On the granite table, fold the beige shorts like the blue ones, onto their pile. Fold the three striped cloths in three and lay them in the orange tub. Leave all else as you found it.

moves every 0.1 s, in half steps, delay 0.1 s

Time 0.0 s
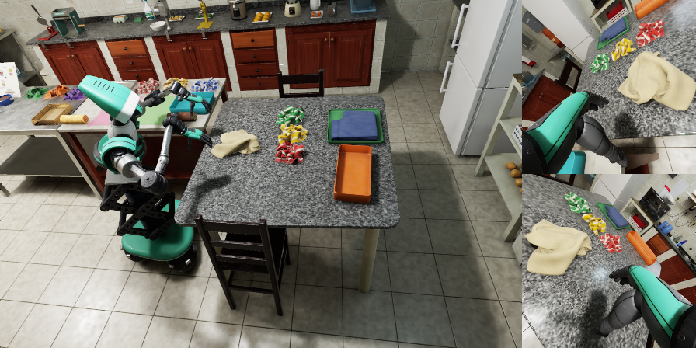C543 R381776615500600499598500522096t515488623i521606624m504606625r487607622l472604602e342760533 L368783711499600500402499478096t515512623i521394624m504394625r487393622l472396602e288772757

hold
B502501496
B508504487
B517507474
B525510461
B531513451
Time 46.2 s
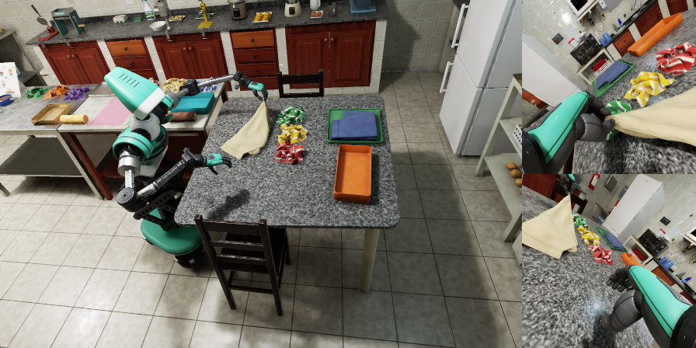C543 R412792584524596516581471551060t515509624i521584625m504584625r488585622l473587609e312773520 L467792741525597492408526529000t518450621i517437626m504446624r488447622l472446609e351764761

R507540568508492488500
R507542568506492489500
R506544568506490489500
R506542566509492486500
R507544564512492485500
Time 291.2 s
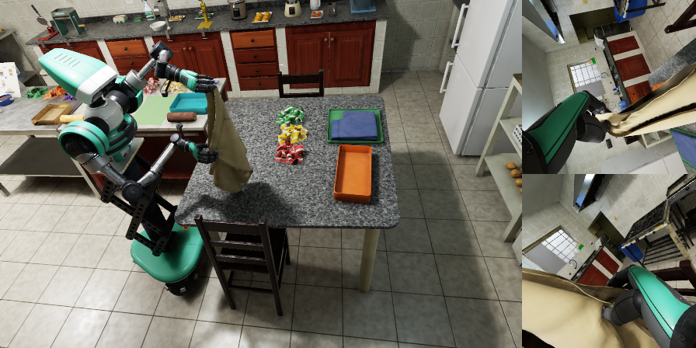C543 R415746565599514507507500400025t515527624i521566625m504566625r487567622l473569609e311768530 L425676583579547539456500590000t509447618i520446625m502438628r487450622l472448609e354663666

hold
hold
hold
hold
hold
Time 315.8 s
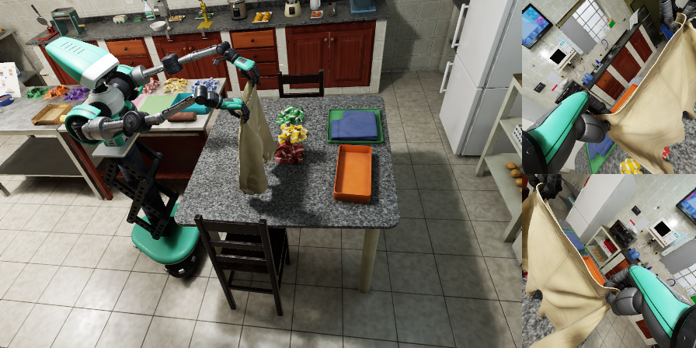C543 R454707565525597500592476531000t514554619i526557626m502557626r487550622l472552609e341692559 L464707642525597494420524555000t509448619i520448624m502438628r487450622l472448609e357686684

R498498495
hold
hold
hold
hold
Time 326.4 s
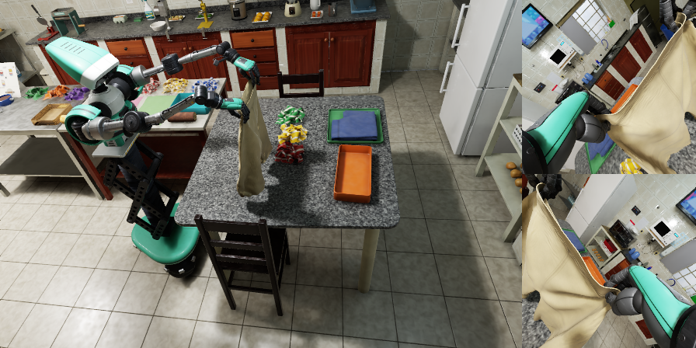C543 R454707565525597500592476530000t514554619i526557626m502557626r487550622l472552609e341693559 L465707641525597494420524555000t509448619i520448624m502438628r487450622l472448609e357686684

hold
hold
hold
hold
hold
hold
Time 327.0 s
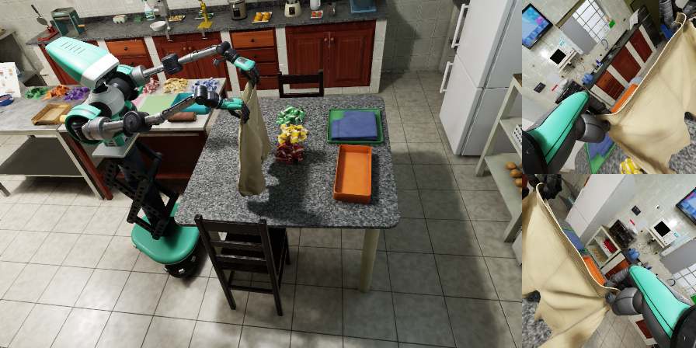C543 R454707565525597500592476530000t514554619i526557626m502557626r487550622l472552609e341693559 L465707641525597494420524555000t509448619i520448624m502438628r487450622l472448609e357686684

hold
hold
hold
hold
R498512495501502498500 L502512507498498499500
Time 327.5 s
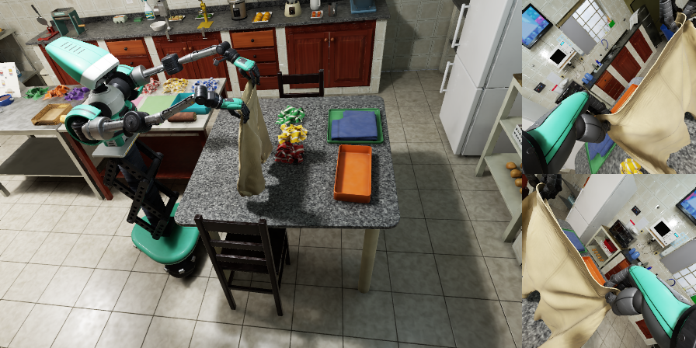C543 R454707565525597500592476530000t514554619i526557626m502557626r487550622l472552609e341693559 L465707641525597494420524555000t509448619i520448624m502438628r487450622l472448609e357686684

R499528496503504497500 L504528508497496497500
R500548494505504493500 L504548508493494495500
R500558494505506491500l501499500 L502558507491494495500
R496568494505506491500 L499566508492494493500e497534563
R491566495503504491500 L493566508494496492500e494530557
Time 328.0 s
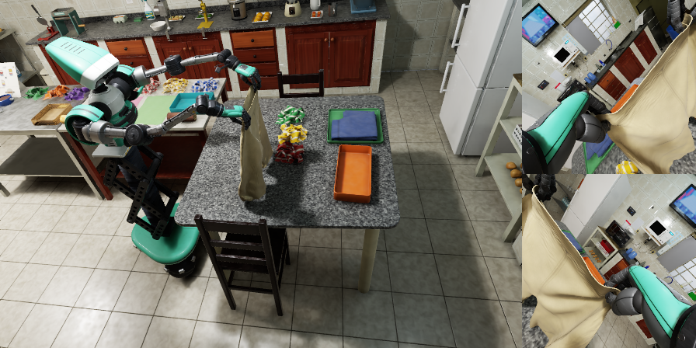C543 R454717565530595502592470526000t514554619i526557626m502557626r487550622l472551609e340705553 L465717641528595489419529550000t509448619i520448624m502438628r487450622l472448609e357692692

R480564497503502492500 L481562510496496492500e489526562
R468556499502502494500 L471556511498496495500e484522562
R455548501e461562454 L455548512e481512565
R444542501499502497500 L447544513498498499500e477510566
R442540501499502497500 L444538514499498497500e475510563
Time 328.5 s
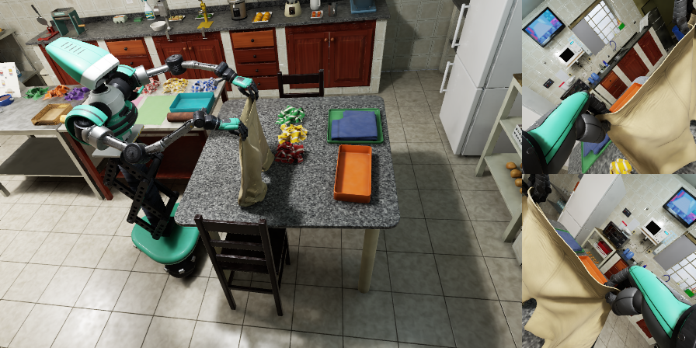C543 R448732566536593503590465524000t514554619i526558626m502557626r487550622l473551609e333723543 L459732643533594488419535548000t509448619i520448624m502438628r487450622l472448609e355698707

R442544501501504498500 L444542514499498497500e479512554
R447546500 L448548513e476518549
R449544501500502500500 L451546512499498497500e476516544
R449546501501502498500 L451546512
R449548501 L450548514499496497500
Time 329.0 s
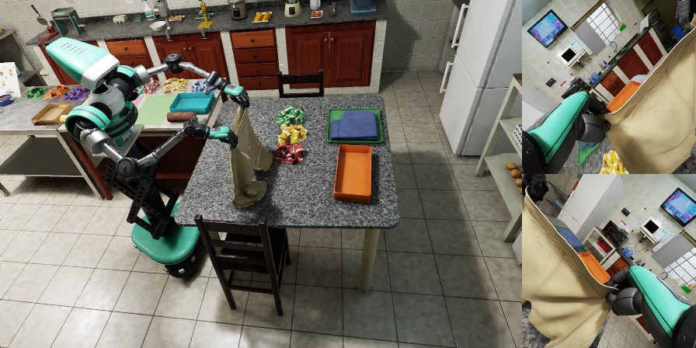C543 R435743568538593503590463522000t514554619i526558626m502557626r487550622l473551609e322736534 L445743644536592487420538546000t509448619i520447624m502438628r487450622l472448609e349701721

R449550501499502497500 L450550514
R449548501499502497500 L451548512
R449548501 L453548513501498498500
R449548499501502498500 L453550513499496497500
R449548499 L452550515
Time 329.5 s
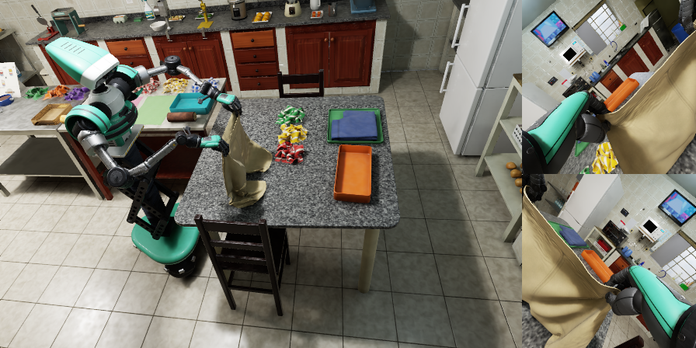C543 R422755569540592503589460521000t514554619i526558626m502557626r487550622l473551609e309744529 L433755646538592486420540545000t509448619i520447624m502438628r487450622l472448609e343708729

R449548501499504497500 L452548515499496497500
R451548502499504497500 L452548515
R451550500499504497500 L453550513499496497500
R451550500499502496500 L455550514499496496500
R451550500499502496500 L455550514499496496500
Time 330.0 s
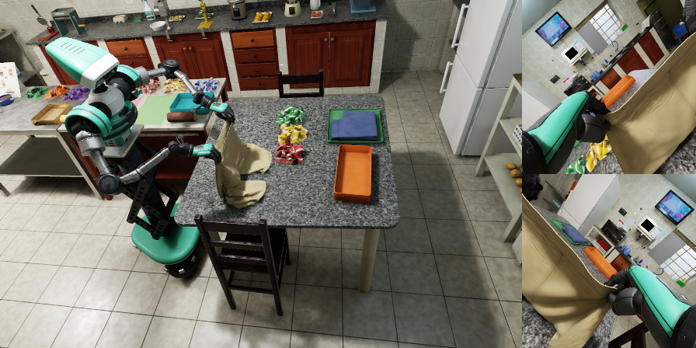C543 R410767571543590503589458519000t514554619i526558626m502557626r487550622l473551609e296751526 L421767648540591486420542542000t509448619i520447624m502438628r487450622l472448609e337715734

R451550500501504498500 L455550514499496496500e474520518
R451550500499504497500 L455550514499496497500
R451550500499504496500 L455552514499496497500
R451552500 L454552516499496496500
R451552502499502497500 L454550516499496496500
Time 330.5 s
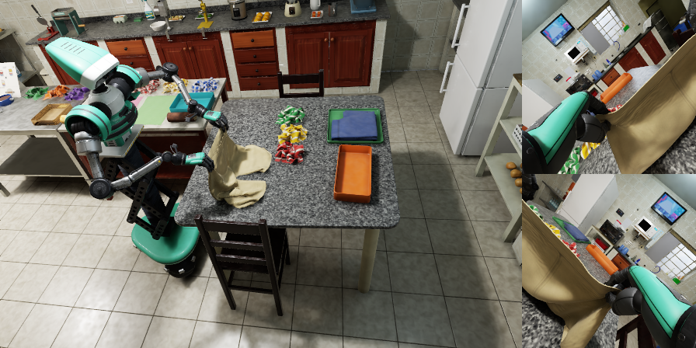C543 R398780572546589503587454516000t514554619i526558626m502557626r487550622l473551609e282756526 L409780649543589485420545540000t509448619i520447624m502438628r487450622l472448609e331722738

R451550500499504496500 L455548514499496496500
R451550500499504496500 L455550514499494496500
R449550499499504496500 L454550516498494495500
R449548501 L452548515
R449548501499504497500 L452548515499496496500e481516506
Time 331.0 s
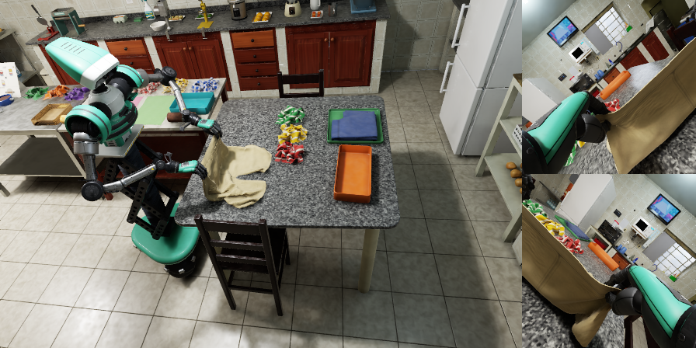C543 R387791574549587502586451515000t514554619i526558626m502557626r487550622l473551609e268761530 L398792651546587485421548538000t509448619i520447624m502438628r487450622l472448609e325729740

R449548501499504496500 L452548515499496496500e484516503
R447548500499504496500 L452546515499496496500
R447546500499502496500 L450546514499496496500
R447544500498502495500 L450546514498496495500
R447546500498504495500 L450546516498496495500
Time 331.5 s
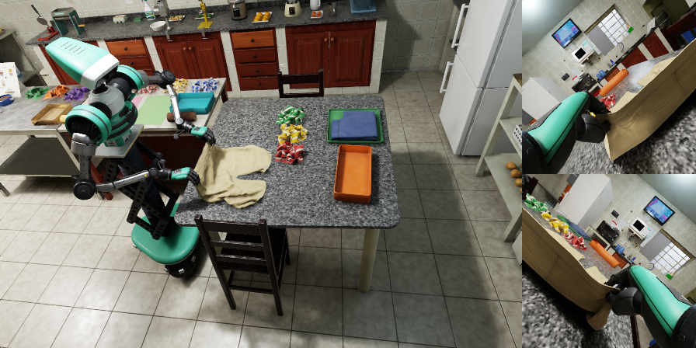C543 R373804576552585502584448513000t514554619i526558626m502557626r487550622l473551609e252764538 L384805652550585485422552535000t509448619i520447624m502438628r487450622l472448609e320734740

R446546502 L448544515499496496500
R444544501499504497500 L448544515499496496500
R445544500499504496500 L448544513499496496500
R445544500499504496500 L448544513498496495500e487520493
R444544501499502496500 L448542515498496495500
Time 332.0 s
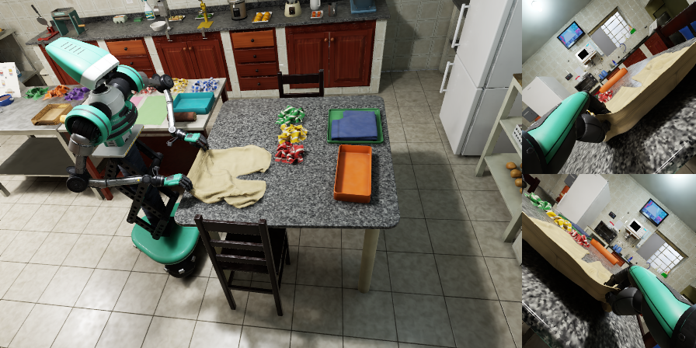C543 R360816578556583501582444511000t514554619i526558626m502557626r487550622l473551609e236765555 L371816654553583484423555533000t509448619i520447624m502438628r487450622l472448609e315740740

R442542501499502496500 L448540515499496496500
R445540500 L448540515499496496500
R454534498499504497500 L457534512
R465526498 L469524510499496497500
R480514497 L484512509
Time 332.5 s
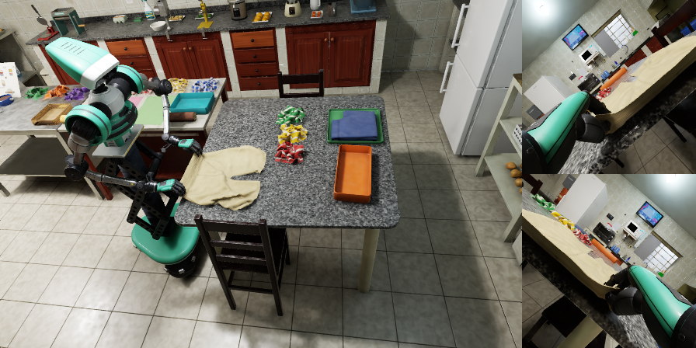C543 R349824579559581500581442509000t515554619i526558626m502557626r487550622l473551609e227762575 L359825656556581484425558531000t509448619i520447624m502438628r487450622l472448609e312746737

L493506508501498498500
R496500492 L500500506
hold
hold
R498500495499502497500 L500500506500496500500
R496502494499504497500 L497500508499494497500
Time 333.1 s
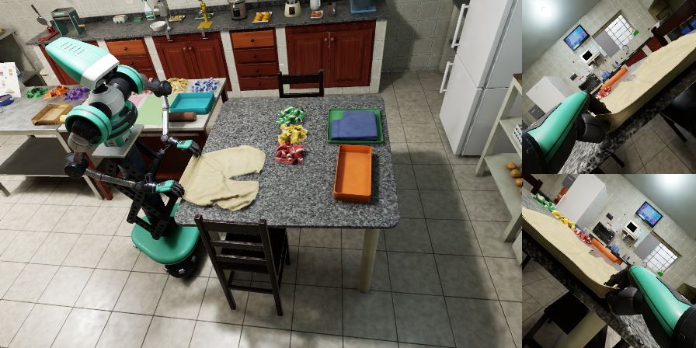C543 R346826580559581500581441509000t514554619i526558626m502557626r487550622l473551609e226761578 L357826656557581484425559531000t509448619i520447624m502438628r487450622l472448609e311747737

R492504497499508496500 L495502507498492495500
R490506499502510494500 L494504506496490494500
R489506500502510494500 L491504507496490494500
R490504499500510494500 L492504506498490495500
R490504499499508496500e504492531 L494502506498490495500
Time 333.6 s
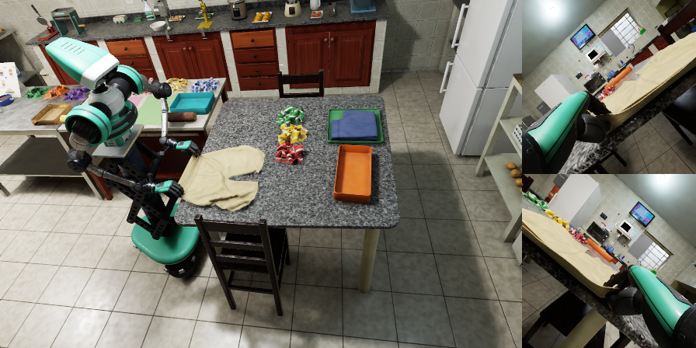C543 R345827580562578498578438504000t514554619i526558626m502557626r487550622l473551609e226760589 L356827657560578485426562525000t509448619i520447624m502438628r487450622l472448609e310750735

R492504497501506498500e501494515 L496502505
R495502496501504498500e500498506 L499500504499494497500
hold
hold
hold
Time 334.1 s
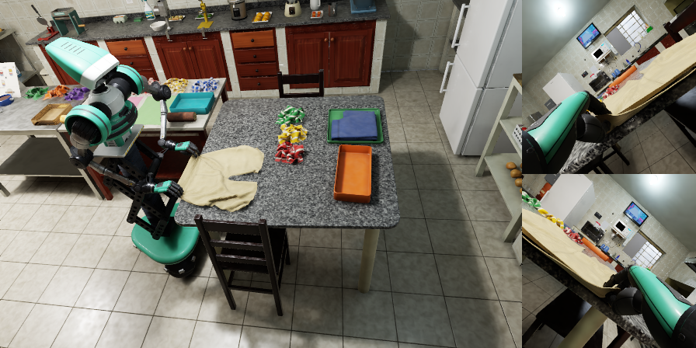C543 R344828581565576495576435500000t514554619i526558626m502557626r487550622l473551609e227759594 L355828657563577487426564520000t509448619i520447624m502438628r487450622l472448609e309752733

R500500500500500500500
hold
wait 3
Rt504515491i493480491m502489494r500501500l499502500
Rt502499500i495489496m502495497r500505500l500505500
Rt502485505i497498499m502501499r500508500l500507500
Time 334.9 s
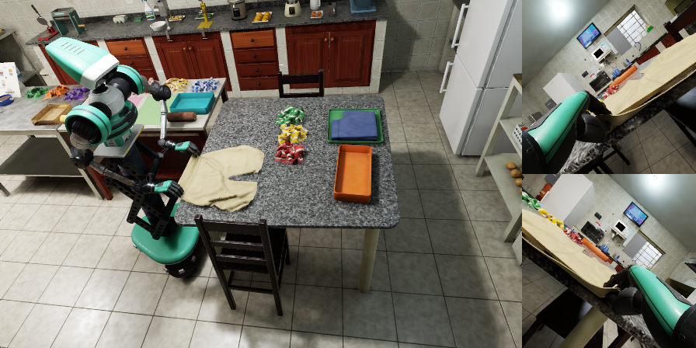C543 R344828581565576495576435500000t514554619i524558626m502557626r487550622l473551609e228759594 L355828657563577488426564520000t509448619i520447624m502438628r487450622l472448609e309752733

Rt502481506i499499499m503501499r500508500
Rt502479506m502501499l500506500
Rt501486503i498498499m501500499
Rt500492501i500504500m500504500r500505500l500507500
Rt500498500m500504500l500505500
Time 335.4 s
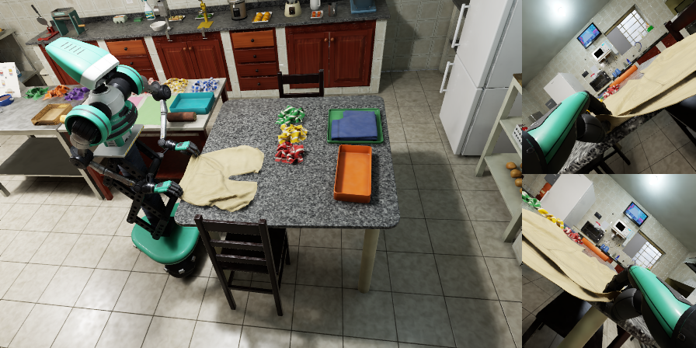C543 R344828581565576495576435500011t515533625i521558625m504558625r487559622l473560609e227759594 L355828657563577488426564520000t509448619i520447624m502438628r487450622l472448609e309752733

hold
Rt500502499
hold
Rt499500500i500501500m500501500
Rt499496500i500504500m500504500r500504500l500504500
Ri500504500
Rt500497500
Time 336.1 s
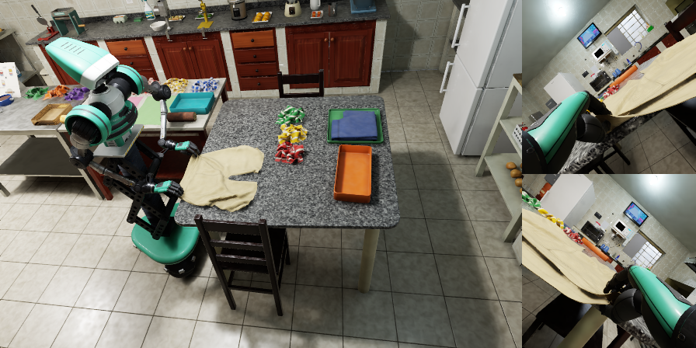C543 R344828581565576495576435500020t515529625i521564625m504564625r487565622l473567609e227759594 L355828657563577488426564520000t509448619i520447624m502438628r487450622l472448609e308752733

hold
hold
Rt500499500i500501500m500501500l500501500
Rt500496500i500504500m500504500r500504500l500504500
Ri500504500
Rm500503500
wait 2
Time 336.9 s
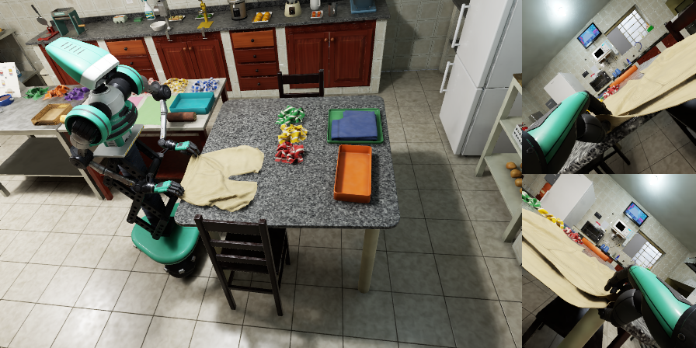C543 R344828581565576495576435500032t515523625i521570626m504570625r487571622l472573609e227759594 L355828657563577488426564520000t509448619i520447624m502438628r487450622l472448609e308752733

Rt500499500i500501500m500501500l500501500
Rt500496500i500504500m500504500r501504500l500504500
Rl500504500
Rr500503500
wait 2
Ri500501500m500501500r500501500l500501500
R495498483499500502500t500498500i500502500m500502500r500502500l500502500
R490496462499502504500t500499500i500501500m500501500r500501500l500501500e482500460
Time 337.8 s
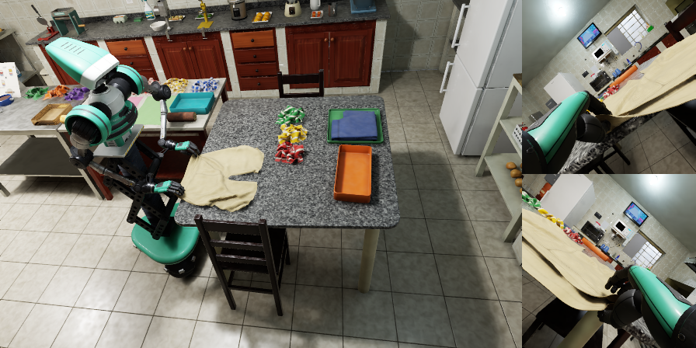C543 R344828580565576495576435500040t515520625i521574626m504575625r487575622l472577609e227759594 L355828657563577488426564520000t509448619i520447624m502438628r487450622l472448609e308752733

R485488440500500506500t500495500i500504500m500504500r500505500l500505500e472498424
R485478423500500511500i500504500m500504500r500504500l500504500e469492402
R493456423503496516500e468480380
R505434438503494520500
R516416455503494520500
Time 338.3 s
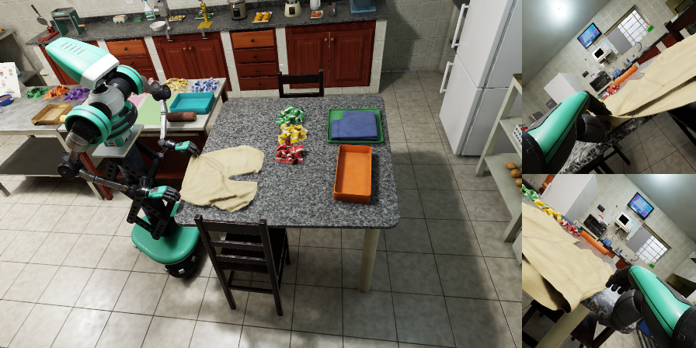C543 R341821564557582497582443500049t514515625i521579626m504579625r487580622l472582609e221757574 L355828657563577488426564520000t509448619i520447624m502438628r487450622l472448609e308752733

R521412465503492520500
R529414466501490520500e538442333
R537418467499486521500e565430334
R549420471497484520500e589420345
R556424473497482520500e609406361
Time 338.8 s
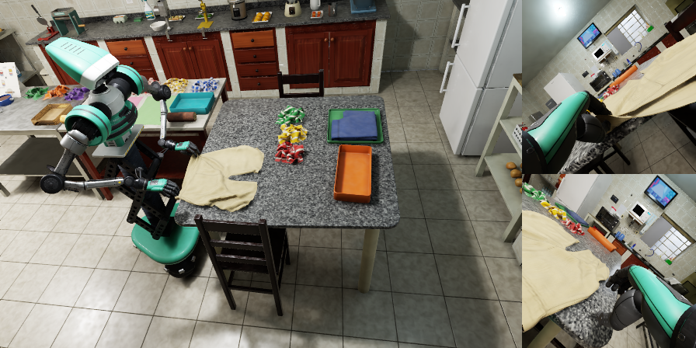C543 R347802556542591502590458506050t514515625i521579626m504579625r487580622l472582609e227744531 L355828657563577488426564520000t509448619i520447624m502438628r487450622l472448609e308752733

R564430474495482520500e621394382
R569434474495484520500
R575440476497484520500
R579446475497484520500e646342459
R576456476496482518500e643336487
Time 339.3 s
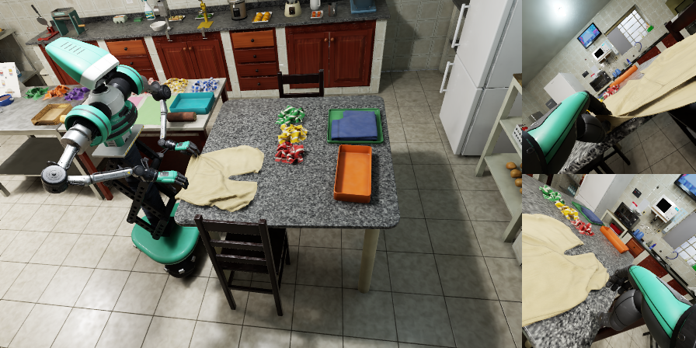C543 R364784549523597505595477523050t514515625i521579626m504579625r487580622l472582609e258715503 L355828657563577488426564520000t509448619i520447624m502438628r487450622l472448609e308752733

R572468481495482515500
R569476486495480513500
R567480484496482511500
R566482483495482509500e637382610
R567482486495482507500e617422612
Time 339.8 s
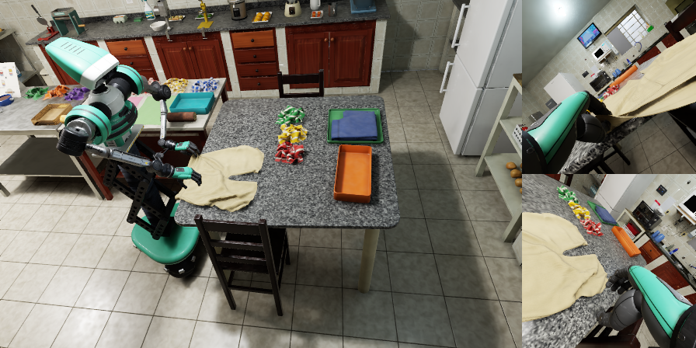C543 R382777544510599504592490538050t514515625i521579626m504579625r487580622l472582609e295676511 L355828657563577488426564520000t509448619i520447624m502438628r487450622l472448609e308752733

R563486491495482509500e584472579
R563488491495482507500e552508538
R557494489497484508500e535530510
R552496487497488508500e527536501
R542498489496490505500e520532499
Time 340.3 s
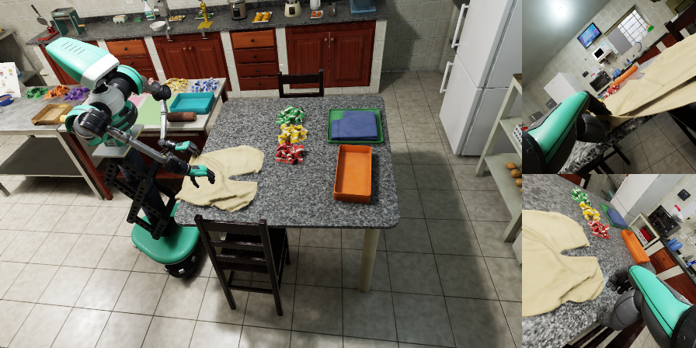C543 R397775541501600501585498553050t514515625i521579626m504579625r487580622l472582609e316669528 L355828657563577488426564520000t509448619i520447624m502438628r487450622l472448609e309752733

R523498495e510520497
Re503508497
R500500500500500500500
hold
hold
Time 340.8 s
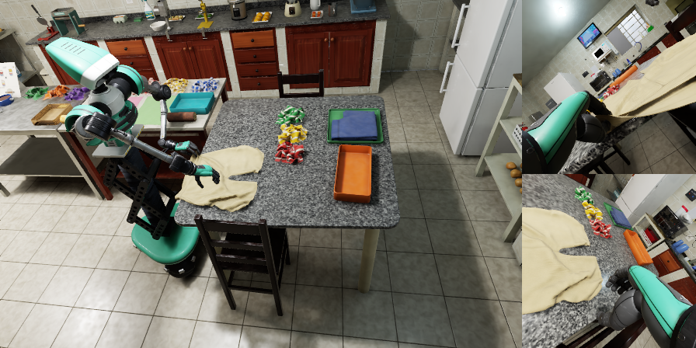C543 R402775540499600500583501556050t514515625i521579626m504579625r487580622l472582609e319674528 L355828657563577488426564520000t509448619i520447624m502438628r487450622l472448609e309752733

hold
hold
R499496497500502500500
R498492489501506498500
R497486473501510496500
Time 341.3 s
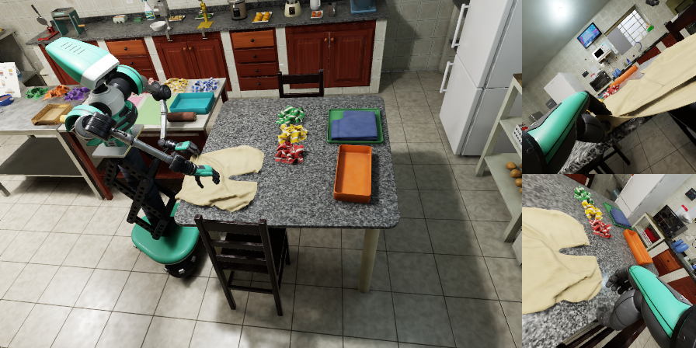C543 R402774540499600500583501555050t514515625i521579626m504579625r487580622l472582609e319674528 L355828657563577488426564520000t509448619i520447624m502438628r487450622l472448609e308752733

R493478453504518495500
R491468435506526494500
R485464423510532491500
R478462412510538489500
R469462402515544488500
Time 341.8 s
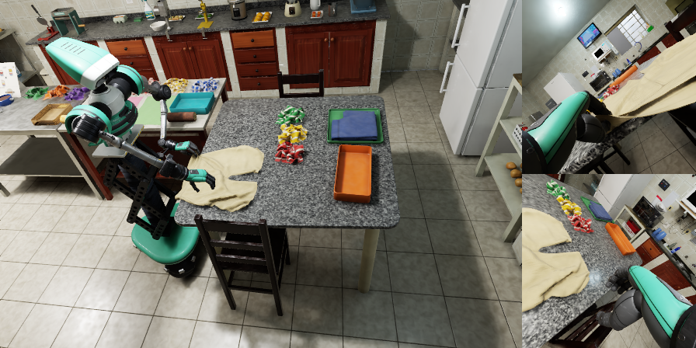C543 R399767525506600505593493536050t514515625i521579626m504579625r487580622l472582609e311671522 L355828657563577488426564520000t509448619i520447624m502438628r487450622l472448609e308752733

R462464399519548488500
R452472402526552488500
R445484410530554487500e414512461
R442498424536556487500e412526460
R442514443543556488500e412542462
